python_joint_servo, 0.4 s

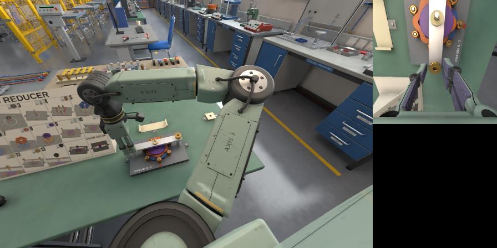R joints 58 111 -77 126 -66 88 163, 587 63 98, 0 0 -100, -100 6 0, 36. Torso joints 590. Base. Camera 231 -30 520, 64 -26 -72, -38 -93 0
arm.servo_j([1.009, 1.936, -1.348, 2.198, -1.150, 1.529, 2.851])
arm.gripper.move(0.036)
torso.move(0.590)
base.move(0.000, 0.000, 0.000)

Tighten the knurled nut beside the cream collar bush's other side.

arm.servo_j([0.994, 1.874, -1.321, 2.198, -1.183, 1.586, 2.553])
